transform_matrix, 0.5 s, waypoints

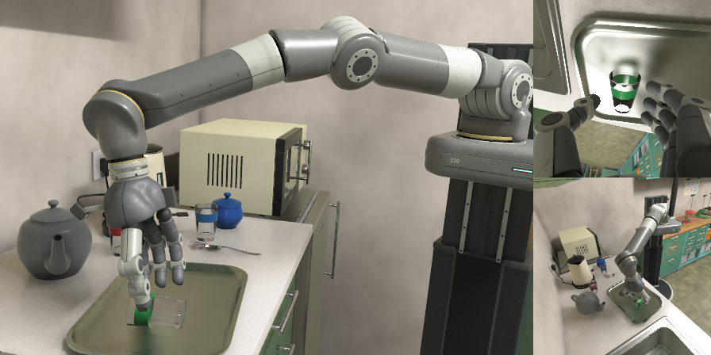R 696 -336 75, -4 23 -97, -84 -54 -9, 74, tips 0 -50 176, 30 47 178, 0 47 178, -30 47 178. Camera 1189 237 425, -79 -57 -22, -59 80 5
matrix: 0.545 -0.838 -0.044 0.696 -0.811 -0.539 0.228 -0.336 -0.214 -0.089 -0.973 0.075; gripper: 0.074; thumb: 0.000 -0.050 0.176; index: 0.030 0.047 0.178; middle: 0.000 0.047 0.178; ring: -0.030 0.047 0.178

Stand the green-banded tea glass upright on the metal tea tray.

matrix: 0.546 -0.837 -0.042 0.694 -0.811 -0.540 0.227 -0.337 -0.213 -0.090 -0.973 0.043; index: 0.030 0.048 0.178; middle: 0.000 0.048 0.178; ring: -0.030 0.048 0.178
